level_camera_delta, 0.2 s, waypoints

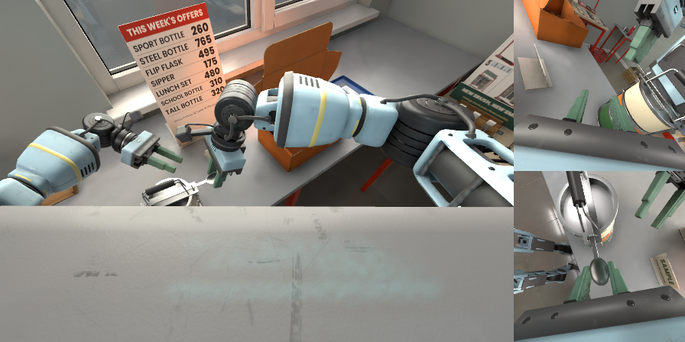R -103 455 272, -33 93 -15, -44 -1 90, 30. L -235 507 348, 89 38 -25, -10 -37 -92, 40. Base. Camera 623, 0 84 54, 100 0 0

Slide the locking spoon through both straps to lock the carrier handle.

R490500496500500500470 L500500500500500500500 B500500500
